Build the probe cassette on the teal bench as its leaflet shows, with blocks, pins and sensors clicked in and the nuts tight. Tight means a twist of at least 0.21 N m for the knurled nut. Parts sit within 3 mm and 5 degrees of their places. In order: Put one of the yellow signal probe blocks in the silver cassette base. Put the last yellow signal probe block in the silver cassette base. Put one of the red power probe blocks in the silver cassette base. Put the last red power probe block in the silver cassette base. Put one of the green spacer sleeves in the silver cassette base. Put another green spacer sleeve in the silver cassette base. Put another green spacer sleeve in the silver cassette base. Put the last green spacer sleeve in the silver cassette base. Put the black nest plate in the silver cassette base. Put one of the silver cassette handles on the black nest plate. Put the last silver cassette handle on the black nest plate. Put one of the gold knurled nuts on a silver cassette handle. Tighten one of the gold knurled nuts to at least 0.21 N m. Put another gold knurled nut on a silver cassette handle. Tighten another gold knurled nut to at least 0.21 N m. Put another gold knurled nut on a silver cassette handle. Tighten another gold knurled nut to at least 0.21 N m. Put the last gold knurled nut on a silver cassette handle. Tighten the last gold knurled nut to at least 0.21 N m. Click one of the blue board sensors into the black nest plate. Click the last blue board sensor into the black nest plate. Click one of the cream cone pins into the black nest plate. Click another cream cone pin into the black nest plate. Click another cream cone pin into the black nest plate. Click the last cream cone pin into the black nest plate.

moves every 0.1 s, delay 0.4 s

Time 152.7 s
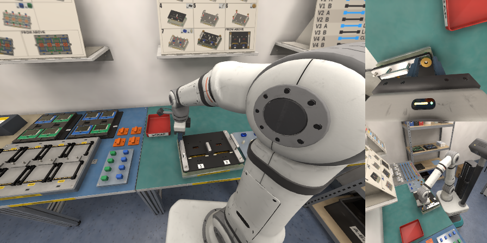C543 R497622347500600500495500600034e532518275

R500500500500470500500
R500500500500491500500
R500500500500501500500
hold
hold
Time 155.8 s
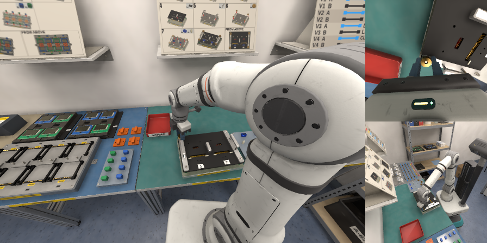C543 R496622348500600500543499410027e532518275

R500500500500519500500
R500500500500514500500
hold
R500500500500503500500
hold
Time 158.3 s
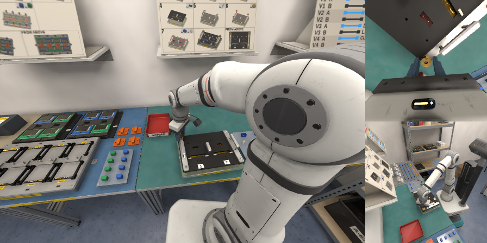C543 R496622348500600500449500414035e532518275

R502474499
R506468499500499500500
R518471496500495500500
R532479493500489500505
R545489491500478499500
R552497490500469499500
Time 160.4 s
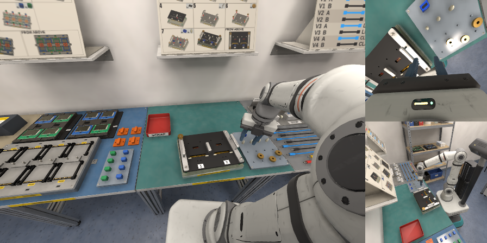C543 R570610333498600500591502459040e536517255

R510526498500493499500
R504519499
R501512499
R501506500
hold
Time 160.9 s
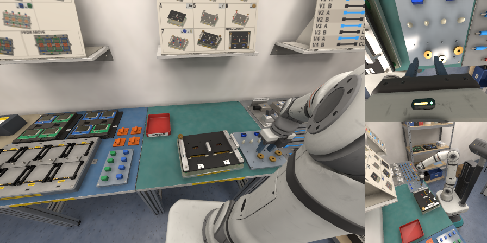C543 R591623329499600500599501514040e543517266

R500500500
hold
R499501500
R499505501
R499510501
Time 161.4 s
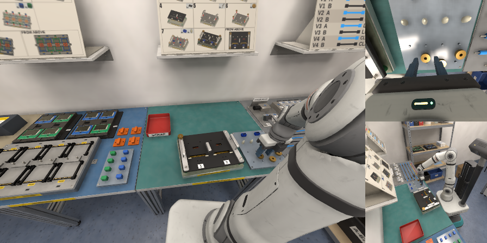C543 R593629329499600500599501516040e546518269

R499511500
R500509500
R500504500
hold
hold
R500500500500500500460
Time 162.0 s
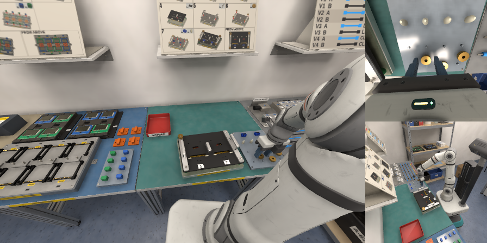C543 R592632329499600500599501516040e547518271

hold
hold
hold
hold
hold
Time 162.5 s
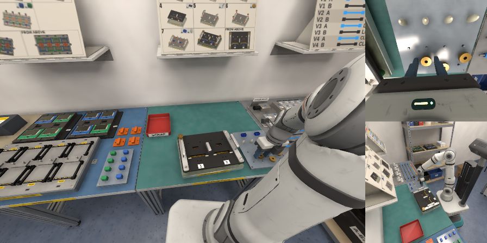C543 R592633329499600500599501516040e547518271

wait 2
R500495500
R500490500
R499483500500499500500
R498477501500496500500
R495470504500484500500
R491466508500471500500
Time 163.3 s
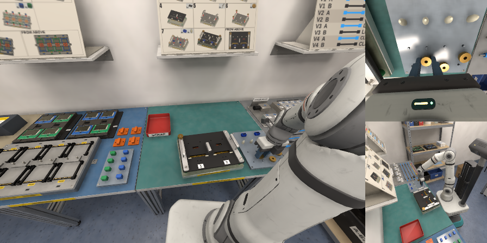C543 R592633329499600500599501516027e547518271

R486469511500461500500
R482474514500456500500
R479480518500454500500
R476486520499454501500
R474491521499454501500
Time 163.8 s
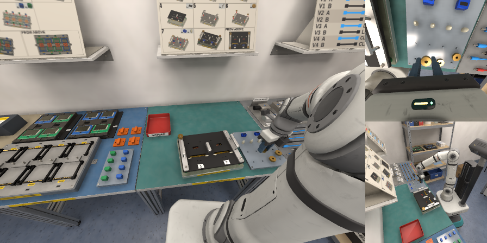C543 R590620330500600500592500538027e542517265

R474494522500455501500
R473497522501455501500
R473499522501454501500
R473500522501454500500
R473500522500455500500
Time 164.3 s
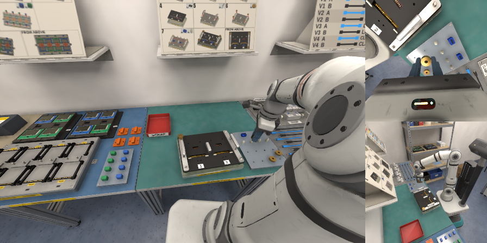C543 R579610339500600498534502594027e540517263

R473501522500457501500
R475504520500461501500
R481510515501472501500
R488515510501484501500
R495515505
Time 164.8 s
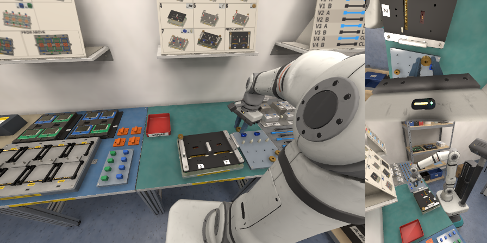C543 R564609351500600499453501588027e541517268

R498511502500498500500
hold
hold
hold
R500500499
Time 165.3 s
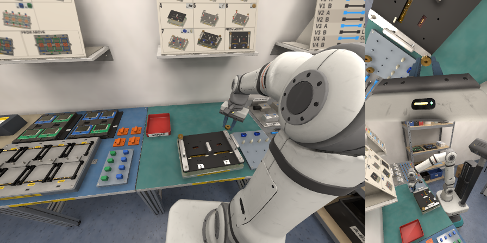C543 R556614358499600499420500560027e542518275

R500502499501500500500
R500504499501500499500
R500504500501500499500
R500504500
R501505500
R501505500
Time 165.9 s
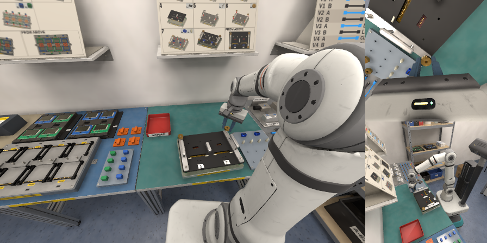C543 R556616358500600499420500559027e542518276

R500506500
R500505500
R500503500
hold
hold
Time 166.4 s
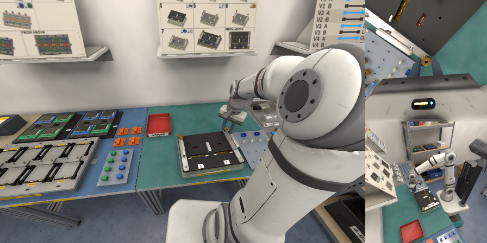C543 R556619358500600500420500559027e542518276

R500502500500522500500
R500502499500543500500
R500502499500552501500
R500502499501553501500
R500502499501554501500
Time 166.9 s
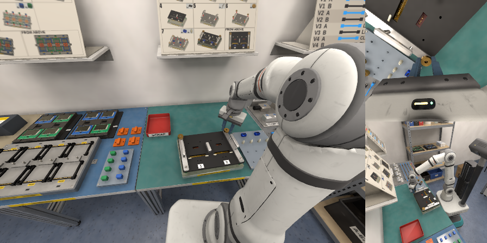C543 R556620358501600500421500562026e542518277

R500502499500554500500
R500502499500554500500
R500502499500553501500
R500502499500553501500
R500502499500554501500
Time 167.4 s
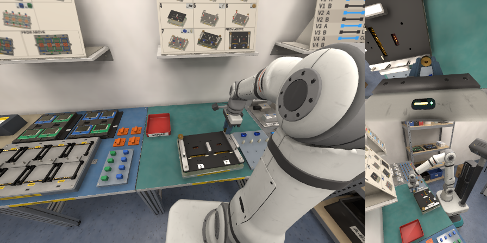C543 R556620358500600501504499600026e542518277

R500502499500554500500
R500502499500553501500
R500502499500553501500
R500502499500554501500
R500502499500554501500
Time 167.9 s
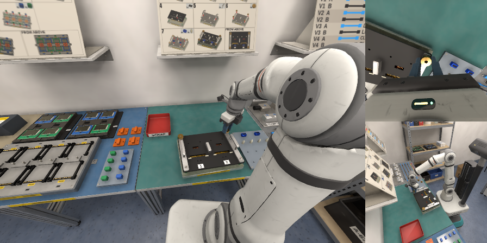C543 R556620358500600501585499553026e542518277

R500502499500553501500
R499502499500553501500
R499502499500554501500
R499502499501554501500
R499502499501553501500
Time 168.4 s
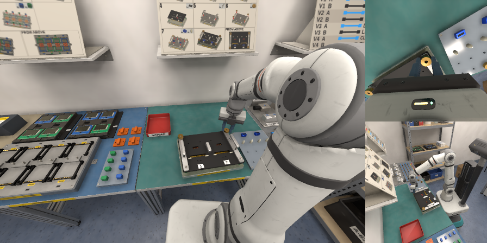C543 R556620358501600500592499461026e542518277

R499502499501553501500
R499502499501554501500
R499502499501554501500
R499502499501553501500
R499502499501553501500
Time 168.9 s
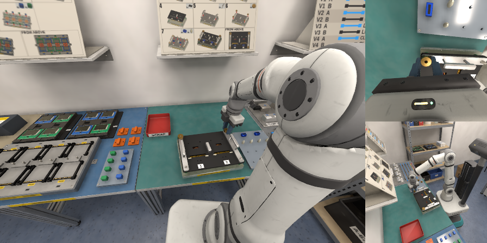C543 R556620358501600500530500405026e542518277

R499502499500550501510
R499502499500530501508
R499502499500506500500
R500502500500479500500
R500500500500458500500
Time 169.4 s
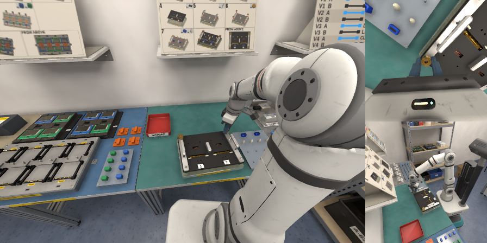C543 R556620358501600501432501427026e542518277

R500500500500449500500
R500499500500447499500
R500500500500447499500
R500500500499447500500
R500500500499448500500
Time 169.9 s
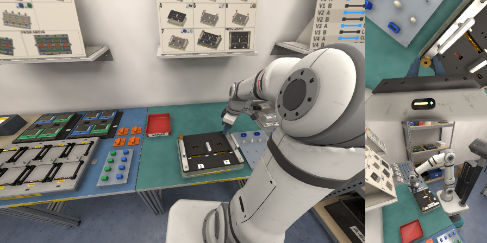C543 R556621358500600500442500418034e542518277

R500500500500448500500
R500500500500447499500
R500499500500447499500
R500500500499447499500
R500500499499447500500
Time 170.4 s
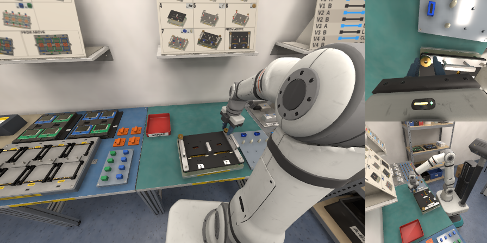C543 R556621358500600500543500410034e542518277

R500500500500447500500
R500500500500448500500
R500500500500448499500
R500500500500447499500
R500499500500447499500
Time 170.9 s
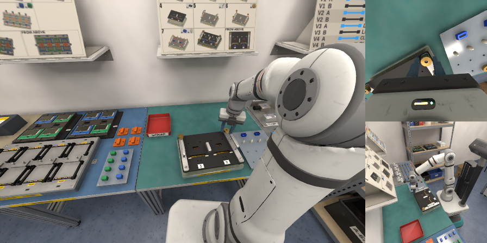C543 R556621357500600500599500484034e542518277

R500499500499447499500
R500500500499447499500
R500500500500447500500
R500500500500448500500
R500500500500448500500
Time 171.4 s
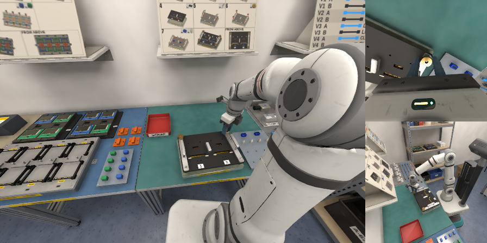C543 R556621358500600501569499572034e542518277

R500500500500447499500
R501500500500447499500
R500500500499447499500
R500500500499451500466
R500500500500471500500
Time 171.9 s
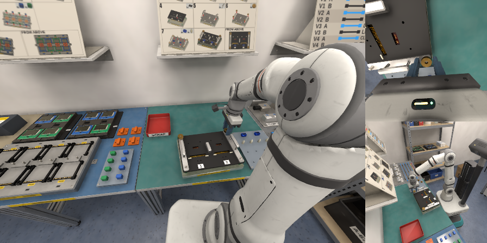C543 R556621358500600500490500599034e542518277

R500500500500492500500
hold
R500500500500501500500
hold
hold
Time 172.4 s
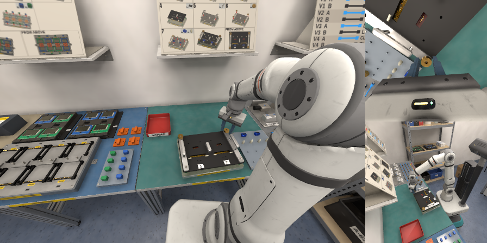C543 R556621358500600500419500559029e542519277

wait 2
R500499500500522500500
R500499500501543500500
R500499500501552500500
R500499500500552501500
R500499499501553501500
R500499499501553501500
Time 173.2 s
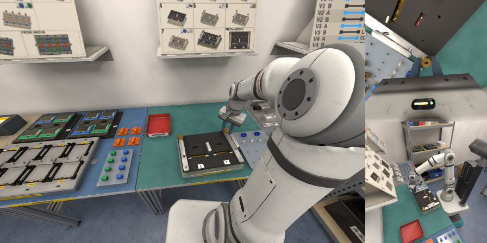C543 R556621358500600500427500569027e542519277

R500499499501553501500
R500499499500553501500
R500500499500553500500
R500500499500553500500
R500500499500553501500
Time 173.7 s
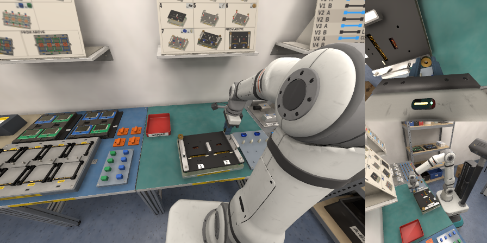C543 R556621358501600500505500600027e542518277

R500500498501553501500
R500500498501553501500
R500500498500553501500
R500500498499552501500
R500500498500552501500
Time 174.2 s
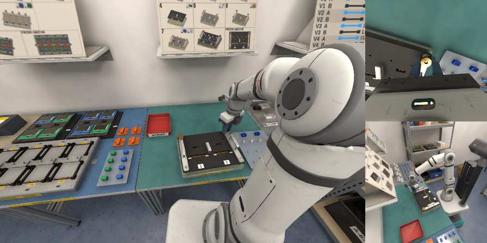C543 R556621358501600500585499553027e542519277

R499500498500553501500
R499500498500553501500
R499500499500553502500
R499500499500553502500
R499500499501553501500
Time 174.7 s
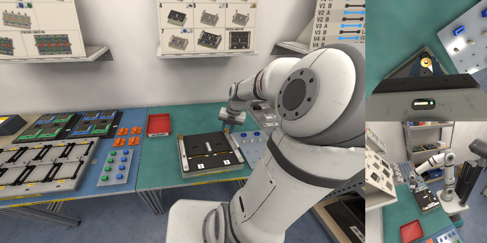C543 R556621358501600501588499452027e542518277

R499500499501553501500
R499500499501553501500
R499500499501553501500
R499500499501552501500
R499500499501549501510
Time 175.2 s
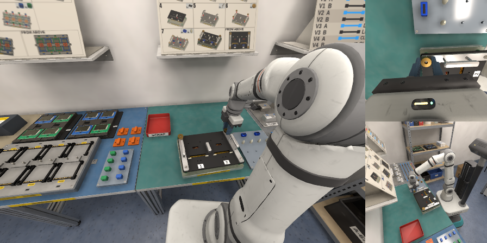C543 R556621358501600500510500401027e542519277

R499500499500530500508
R499500500500505500500
R499500500500477500500
R499500500500458500500
R499500500500448500500
